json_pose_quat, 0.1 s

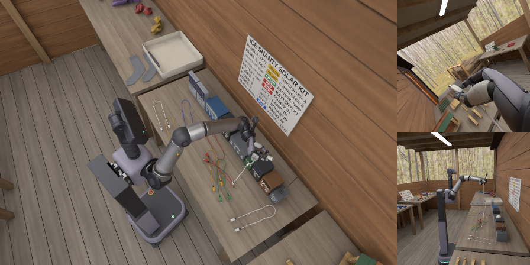R 430 -496 1410, 20 -98 -5, -98 -20 0, 1, tips 13 30 104, 13 50 105, 5 37 53, -9 36 47. Base. Camera -97 -586 2340, 37 36 -86, 70 -71 1
{"arm": {"position": [0.430, -0.496, 1.410], "rotation": [0.436, 0.561, -0.459, 0.534], "gripper": 0.001, "thumb": [0.013, 0.030, 0.104], "index": [0.013, 0.050, 0.105], "middle": [0.005, 0.037, 0.053], "ring": [-0.009, 0.036, 0.047]}, "base": [0.000, 0.000, 0.000]}

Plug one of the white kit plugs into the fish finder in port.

{"arm": {"position": [0.430, -0.495, 1.444], "rotation": [0.448, 0.541, -0.422, 0.573], "gripper": 0.000, "thumb": [0.016, 0.055, 0.092], "index": [0.018, 0.025, 0.092]}}
